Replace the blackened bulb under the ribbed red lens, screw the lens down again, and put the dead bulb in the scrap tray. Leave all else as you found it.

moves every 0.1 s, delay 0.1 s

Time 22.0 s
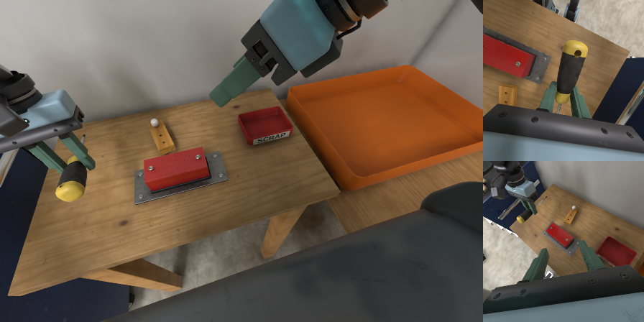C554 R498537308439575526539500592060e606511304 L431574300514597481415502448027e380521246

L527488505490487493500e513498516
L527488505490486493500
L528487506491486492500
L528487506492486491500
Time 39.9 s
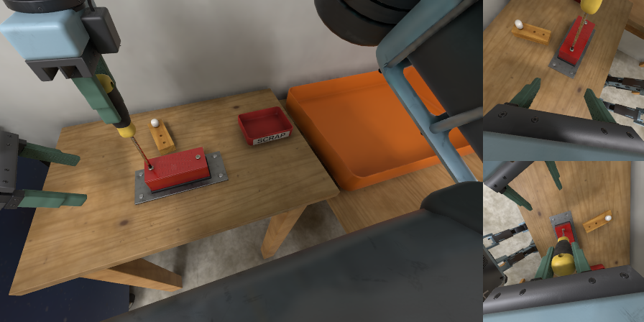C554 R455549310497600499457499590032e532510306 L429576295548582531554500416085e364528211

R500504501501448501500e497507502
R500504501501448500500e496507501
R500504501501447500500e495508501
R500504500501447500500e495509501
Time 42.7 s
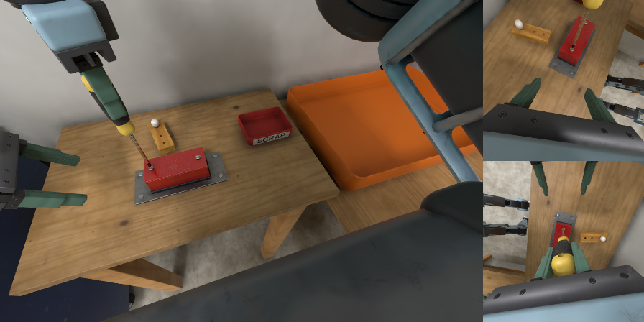C554 R455548310497600499448499585032e532504303 L429576295548582531554500416085e364528211

R500499500500554500500
R500500499500554499500e500489493
R500501499499554499500
R500500500500554499500e498488491
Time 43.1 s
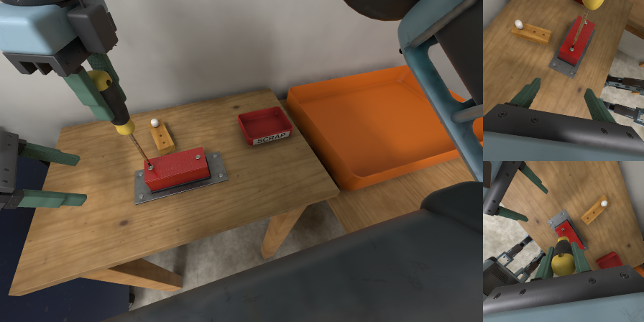C554 R455548309498600502526499596032e532500301 L429576295548582531554500416085e364528211

R500500500500554499500
R500500499500554499500e496489490
R499500500500554500500
R499500500500553500500e495490490
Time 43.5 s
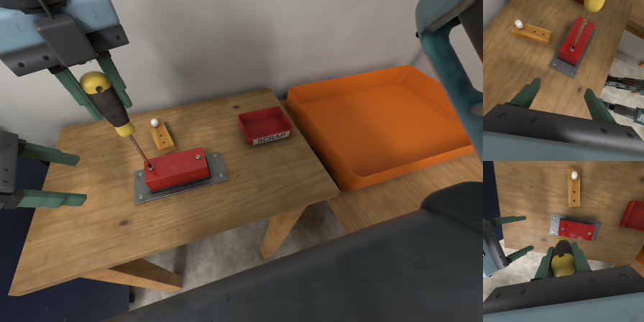C554 R455548309500600503588499547032e531495297 L430575295548582531554500416085e364528211

R500500500500553499500
R500500500500552499500
R499500500500552500500e496499497
R500499501500551500500e498504503
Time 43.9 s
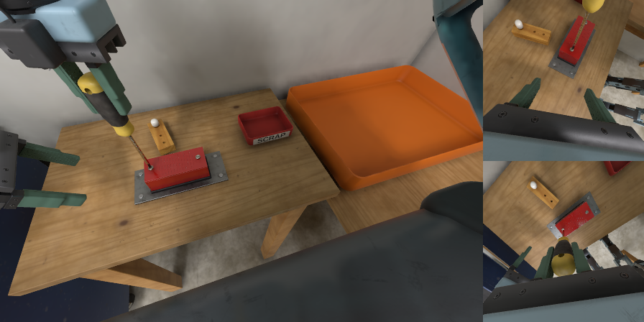C554 R455548310502600503595499470032e529492294 L430575295548582531554500416085e364528211

R500503500500530500500e500508507
R501507500500502500500e501512511
R500507500500476500500
R500505500500458500500
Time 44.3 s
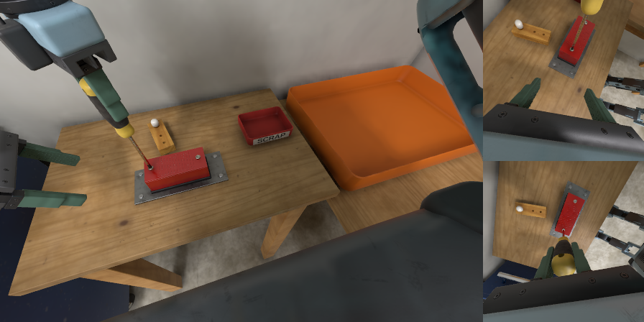C554 R455549310503600502583499445032e529497297 L429576295548582531554500416085e364528211

R500505500500449501500
R501505501499446501500e505509509
R500505501499446500500
R500505500500446500500
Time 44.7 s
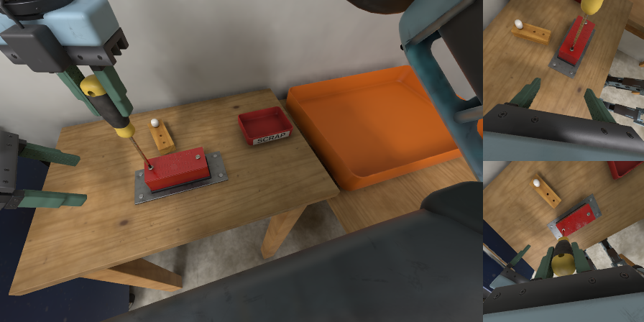C554 R455549310500600503599499516032e531500301 L429576295548582531554500416085e364528211

R500504500500447500500e503511508
R501504501500447500500e503510507
R501504501500446501500e503509507
R501504501500446500500e502507505
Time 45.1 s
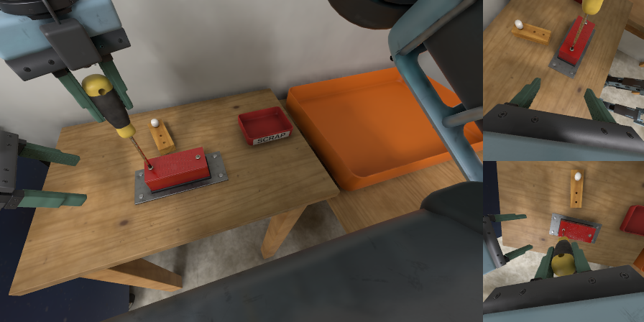C554 R455549310498600503559499581032e532504304 L429576295548582531554500416085e364528211

R500504500501446500500e500507504
R500504500501446500500e500508504
R500504501500446500500e499512505
R500504501500447500500e498511504
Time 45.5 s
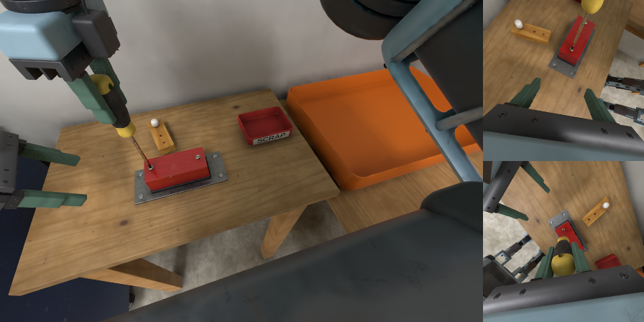C554 R455549310497600501483499599032e532508305 L429576295548582531554500416085e364528211

R500504501500447500500e498510503
R500504501501447501500e497511504
R500504501501446501500e497510503
R500504501501446500500e496508501
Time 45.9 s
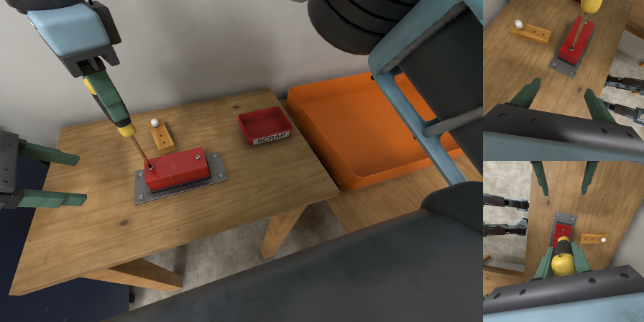C554 R455549310497600498418499558032e531511307 L429576295548582531554500416085e364528211

R500504500501446500500e495508501
R500504500501446500500e495506500
R500504501500446501500
R500504501500447501500
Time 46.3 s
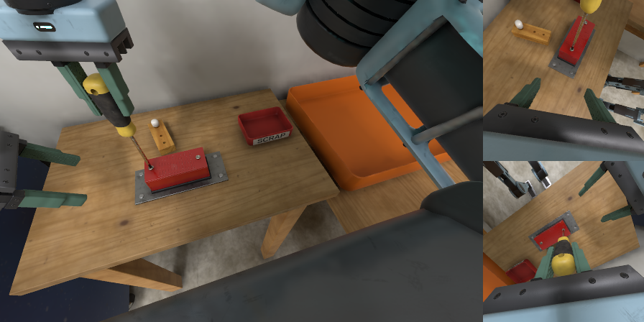C554 R455549309500600497402499481032e529514307 L429576295548582531554500416085e364528211

R499504500501447500500e497500498
R499504500501447500500e498493496
R500504500500462500500
R500504500500483500500
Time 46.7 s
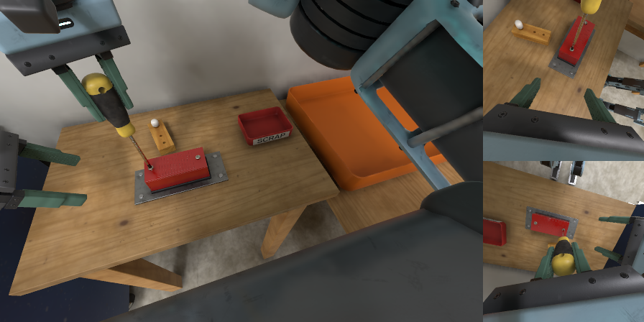C554 R455549309502600497441499419032e528513306 L429576295548582531554500416085e364528211

R500504500500495500500
hold
hold
R500500500
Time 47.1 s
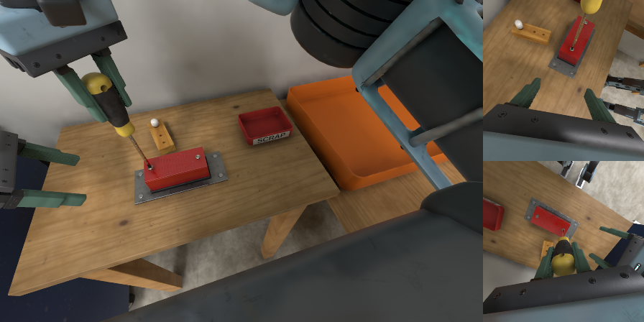C554 R455549309502600498447499415032e528513306 L429575295548582531554500416085e364528211

R500496500500500500500
R500494500500516500500
R500496500500538499500
R500499501500550499500e503493499
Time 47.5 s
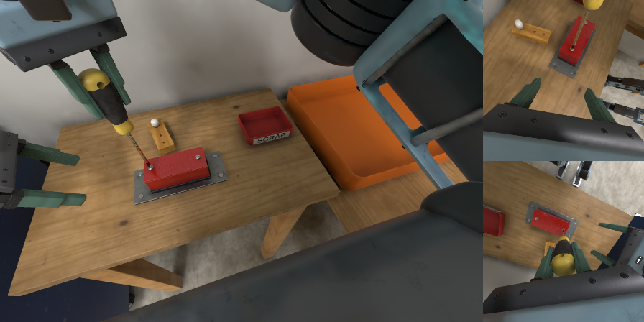C554 R455547309502600497426499433032e528512305 L430575295548582531554500416085e364528211

R500500501500553499500
R500500500500554500500e506492500
R500501499499554500500
R500499500500554499500e505492498
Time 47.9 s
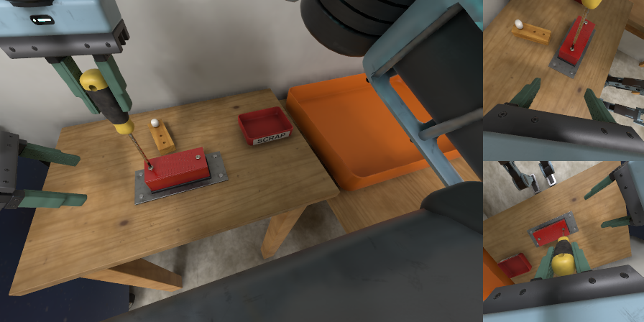C554 R455548310499600497400499507032e531509305 L429576295548582531554500416085e364528211

R500499500500554499500
R500500500500553499500e504490497
R501500500499553499500
R500500500500554499500e503489495
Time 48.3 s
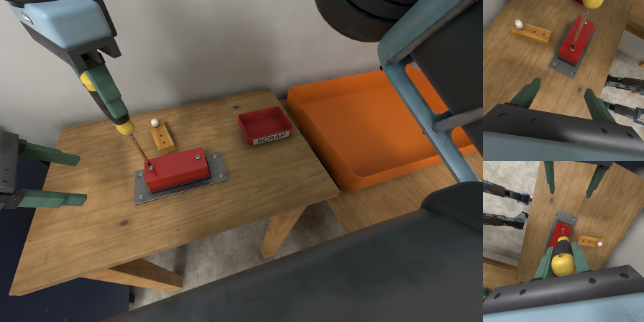C554 R455548310498600499436499577032e532505304 L429576295548582531554500416085e364528211

R500500500500554500500
R500500499500554500500
R500500500500554499500e500489493
R500500500499554499500
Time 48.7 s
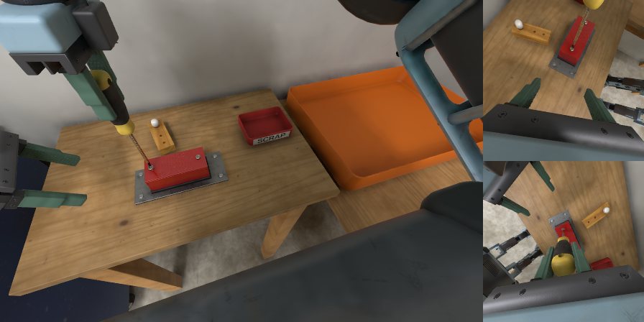C554 R455548310497600501512499599032e533501302 L429576295548582531554500416085e364528211

R499499499500554499500e498488491
R500500499500553499500
R500500500500554499500e497489490
R500501500500554499500
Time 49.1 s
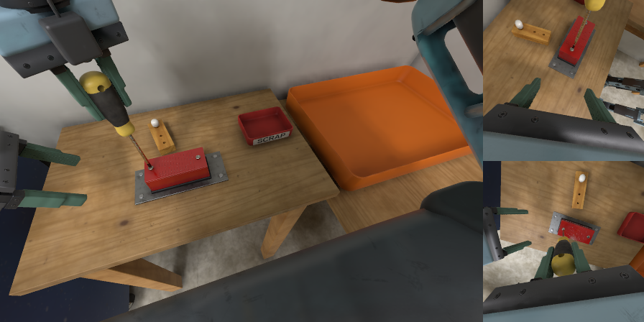C554 R455548310500600503580499559032e531496298 L429576295548582531554500416085e364528211

R499500500500554500500e495489489
R499500500500553500500
R500499500500552499500e496497495
R500500500500552499500
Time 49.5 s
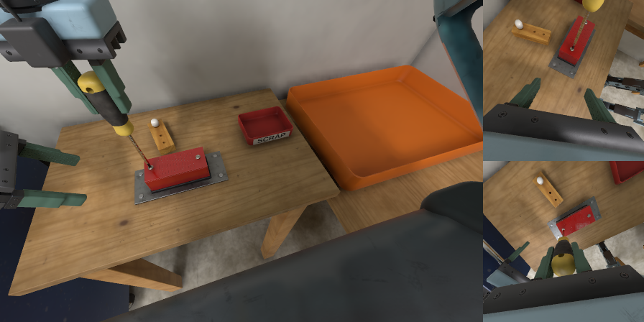C554 R455547310502600503599499483032e529493294 L429575295548582531554500416085e364528211

R500500501500552499500e497502500
R500502500500536500500e499506505
R500507500500507500500e501511509
R500507500500480500500e503512510
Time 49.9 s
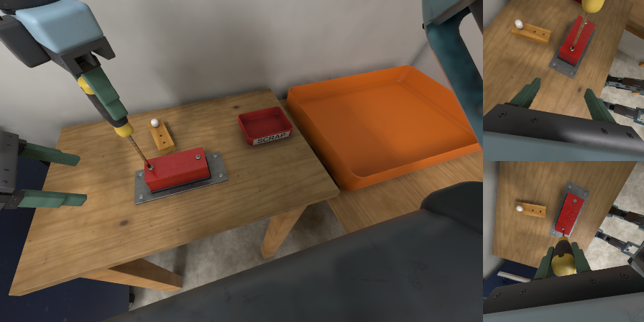C554 R455548310503600502580499440032e529495296 L429576295548582531554500416085e364528211

R500505500500461501500e504512511
R500505500500450501500e504510510
R500505501499447500500e504511509
R500505501499447500500e504511509
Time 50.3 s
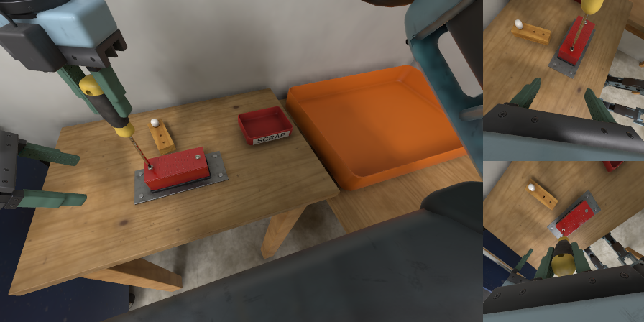C554 R455549310501600503600499502032e530499299 L429575295548582531554500416085e364528211

R501504500500446501500e504511510
R501504500500446501500e504511509
R500504501500447500500e502513508
R500504501500447500500e501511507
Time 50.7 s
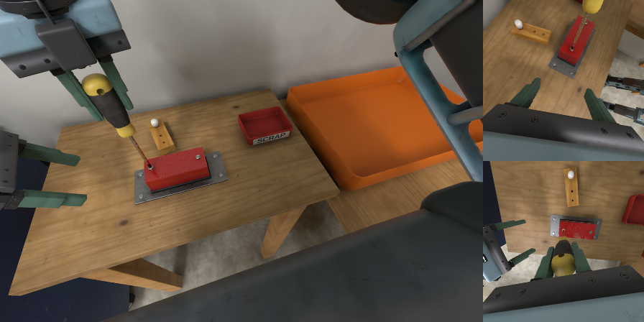C554 R455549310498600503569499573032e532503303 L429575295548582531554500416085e364528211

R500504500500447500500e502508505
R501504500500446500500e501506504
R500504500501446500500e500508504
R500504501500446500500e499510504
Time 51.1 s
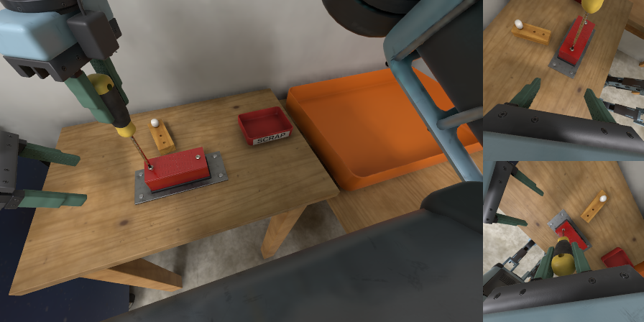C554 R455549309497600501497499600032e532506305 L429576295548582531554500416085e364528211

R500504501500446500500e498511504
R500504501501447500500e498511504
R500504501501447501500e497510504
R500504501500446501500e497510503
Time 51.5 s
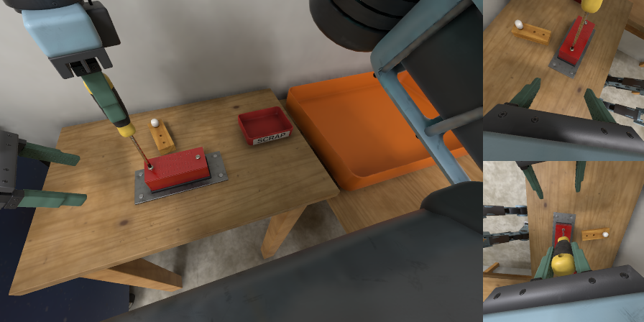C554 R455549310497600498427499568032e532510306 L429576295548582531554500416085e364528211

R500503501501446500500e496508501
R500503500501446500500
R500503500501446501500
R500503501500447501500e496505500
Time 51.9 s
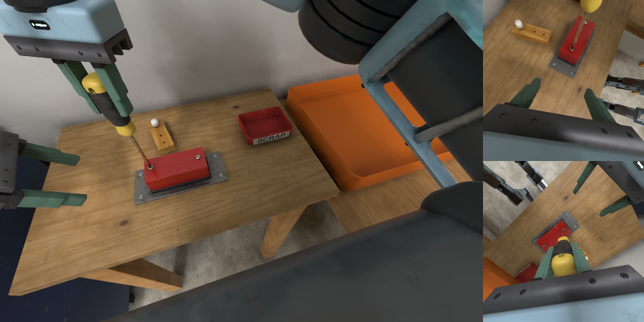C554 R455549309499600497400499495032e530514307 L429576295548582531554500416085e364528211

R500503501500447501500
R499503500501446500500e496501498
R499504499501446500500e498496497
R500504500500458500500e499497498
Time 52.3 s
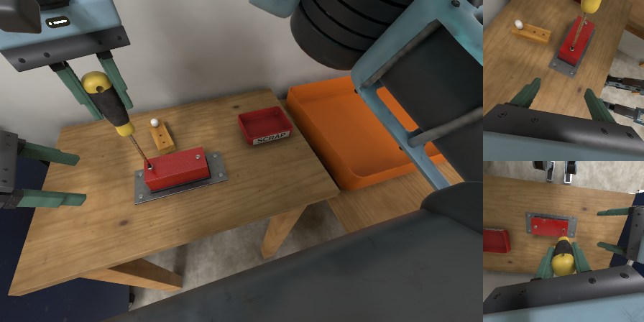C554 R455549309502600497433499426032e528513306 L429575295548582531554500416085e364528211

R500504500500479500500e500501500
hold
hold
hold
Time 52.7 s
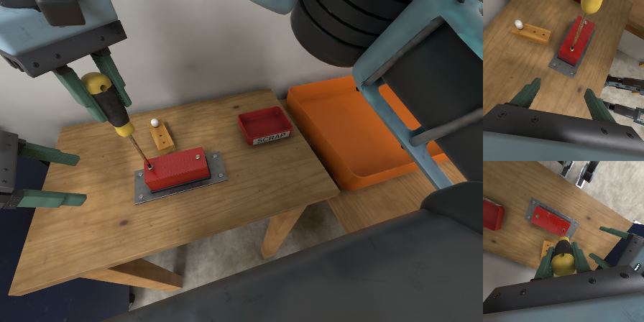C554 R455549309502600498447499415032e528513305 L429575295548582531554500416085e364528211

R500499500
R500495500500503500500
R500495500500522500500
R500497500500543500500
R500499501499552499500e504493499
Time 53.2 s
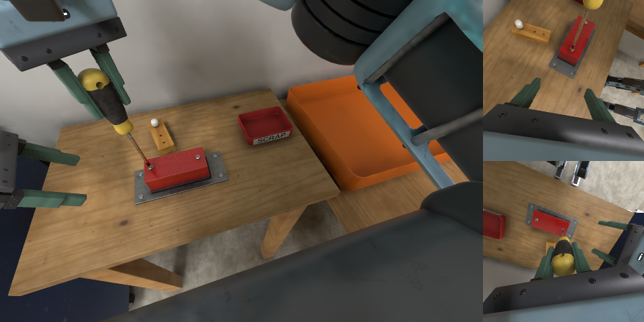C554 R455547309501600498422499437032e529512305 L430575295548582531554500416085e364528211

R500500501499553499500
R500500500500554499500
R500500500500554499500e505493499
R500499500500554499500
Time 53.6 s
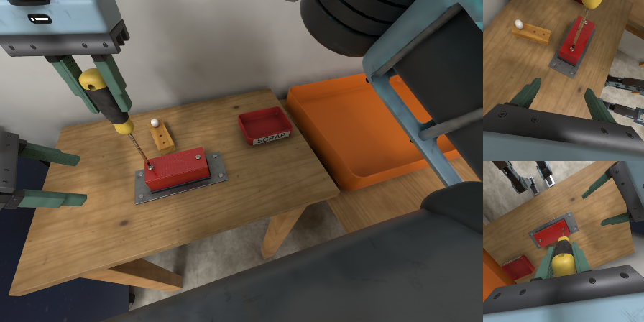C554 R455548310499600497401499513032e530509305 L429576295548582531554500416085e364528211

R501499500500553499500e505489497
R501500500500554499500
R500500500500554500500
R500500499500554500500e503489496
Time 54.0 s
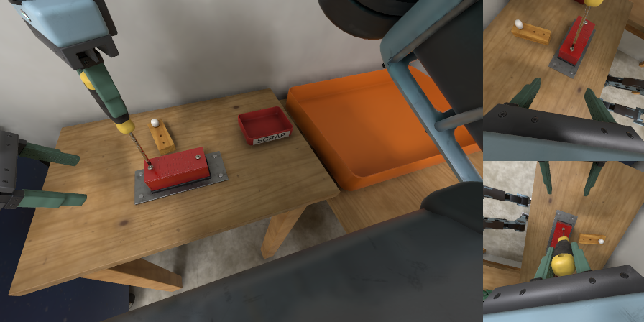C554 R455547310497600499441499581032e532505304 L429576295548582531554500416085e364528211

R500500500500554499500
R500500499499554499500e500488493
R499500499499554499500
R499500500500553499500
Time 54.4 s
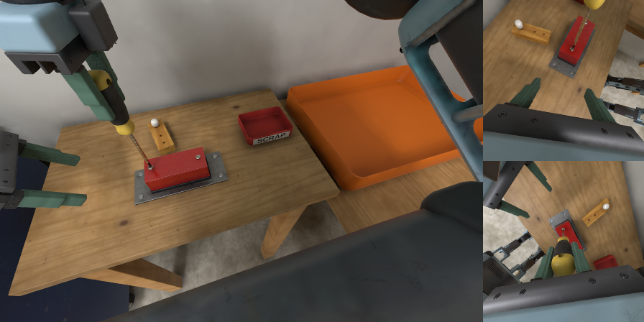C554 R455547309498600501518499598032e532500301 L430576295548582531554500416085e364528211

R500500500500554499500e498488491
R500500500500554499500
R500500500500554499500
R500501500500554499500e497489490
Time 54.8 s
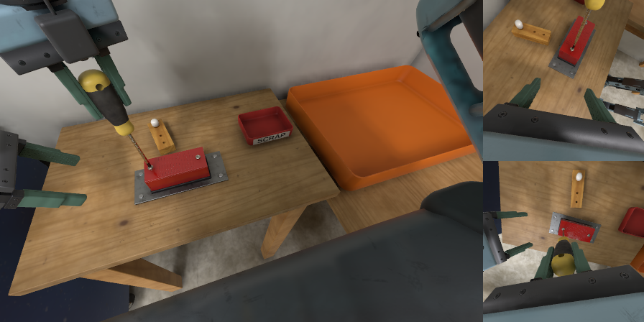C554 R455547310500600502584499554032e531496298 L429575295548582531554500416085e364528211

R500500500501554500500
R500499500501553499500
R500500500500551499500
R499500500500551500500e497504501
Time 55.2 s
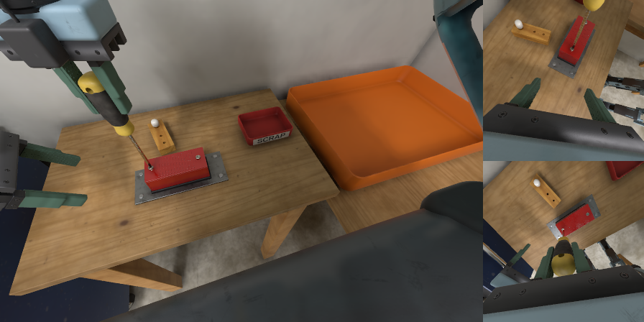C554 R455548310502600503597498478032e529492294 L429576295548582531554500416085e364528211

R499500500500550500500
R500504501e499506504
R500507500500499500500e502510509
R501506500500474501500
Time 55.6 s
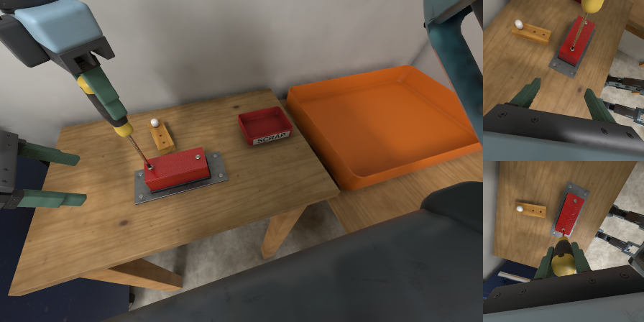C554 R455548310503600502581499442032e529495296 L429575295548582531554500416085e364528211

R500505500500456501500
R500505500499449500500
R500505500499447500500e503511509
R501505500500446501500e504509509
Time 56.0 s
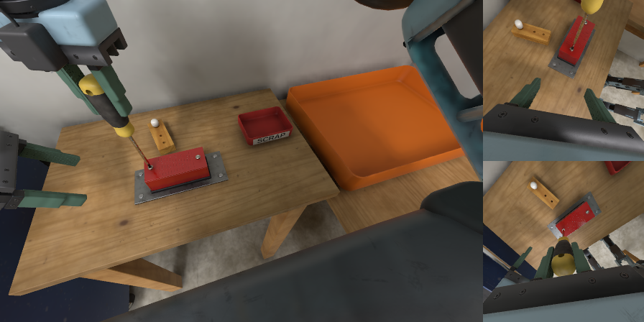C554 R455549310501600503600499508032e531499300 L429576295548582531554500416085e364528211

R501504500500446501500e504510509
R500504501500447500500e502511508
R500504501500446500500e501512508
R500504500500446500500e501512507
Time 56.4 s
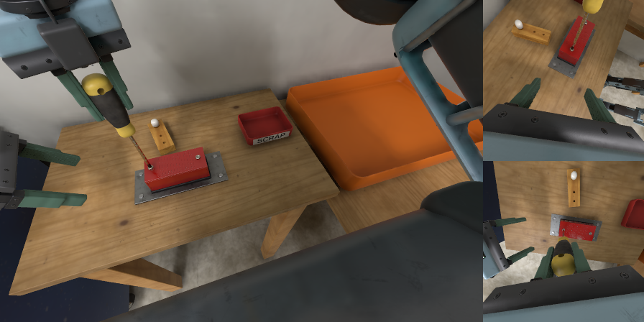C554 R455549310498600503564499576032e532503303 L429576295548582531554500416085e364528211

R501504500500447500500e501507504
R501504500500447500500e501507504
R500504500500446500500e500508504
R500504501500446500500e498509504
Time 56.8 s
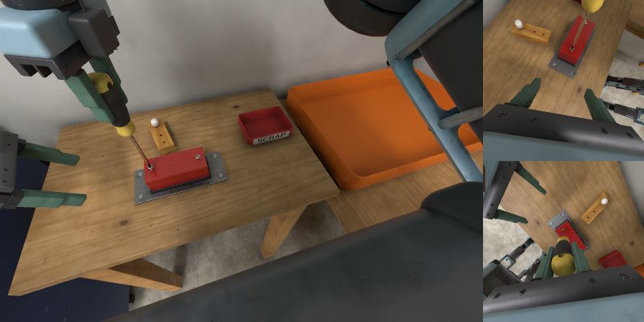C554 R455549310497600501491499600032e533506305 L429575295548582531554500416085e364528211

R500504501500447500500
R500504500501447500500
R500503500501446500500e497509502
R500503501500446501500
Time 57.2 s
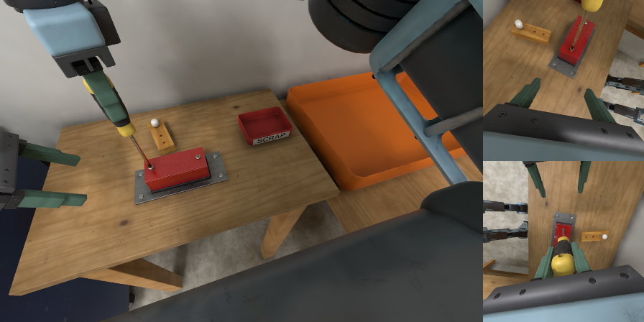C554 R455549309497600498423499564032e531510306 L429576295548582531554500416085e364528211

R500503501500446501500
R500503500501447501500e496506501
R500503500501447501500
R500503500501446500500
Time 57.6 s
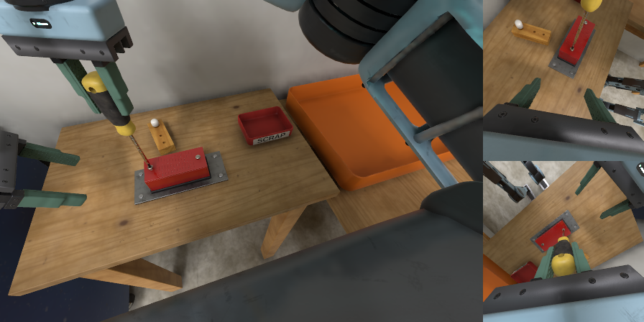C554 R455549309499600497400499490032e530513306 L429575295548582531554500416085e364528211

R499503500501446500500e495505499
R499503500500447501500e497501499
R500503500500448501500e499495498
R500503500500464500500
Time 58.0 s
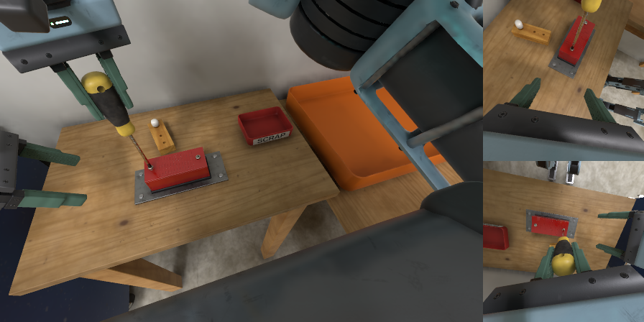C554 R455549309502600497437499423032e528513306 L429576295548582531554500416085e364528211

R499504500500485500500
hold
hold
R500499500
R500495500500503500500
